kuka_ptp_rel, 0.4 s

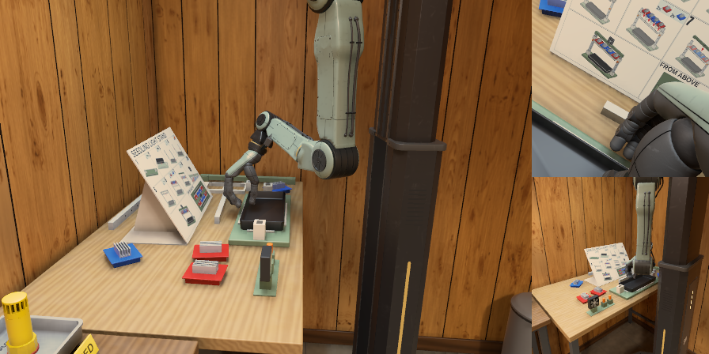R joints 62 -10 114 28 -98 -51, 300 -205 60, -19 20 -96, 98 -1 -20, 26, tips 19 34 148, 27 78 150, 5 80 150, -16 79 145. Torso joints 769. Base. Camera 266 1048 489, -3 -96 -27, -100 2 1

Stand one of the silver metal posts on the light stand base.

PTP_REL {A1 -5.35, A2 2.27, A3 9.78, A4 -0.98, A5 -7.40, A6 9.73}
GRIP(49.8)
SET_thumb({thumb_x -0.1, thumb_y -13.1, thumb_z 0.0})
SET_index({index_x -0.1, index_y 13.6, index_z 0.2})
SET_middle({middle_x 0.0, middle_y 12.8, middle_z 0.1})
SET_ring({ring_x 0.0, ring_y 13.5, ring_z 0.1})
